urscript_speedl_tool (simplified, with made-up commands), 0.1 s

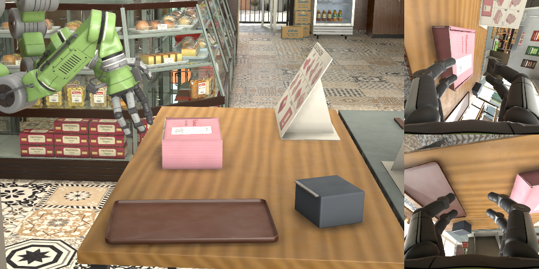R -154 400 1524, 34 94 -6, 16 0 99, 59, tips 19 -37 146, 18 38 147, -18 37 146, -18 -38 147. L -175 369 1860, 86 50 4, 50 -86 3, 59, tips 18 38 147, 18 -38 147, -18 -38 147, -18 37 147. Base. Camera 571, 0 27 96, 100 0 0

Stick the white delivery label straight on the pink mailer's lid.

halt
